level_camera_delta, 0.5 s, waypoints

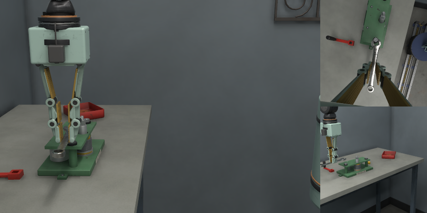R -221 288 896, -1 100 0, 100 1 5, 17. Base. Camera 440, 0 25 97, 100 0 0

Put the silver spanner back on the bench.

R499455594500472499491 B500500500
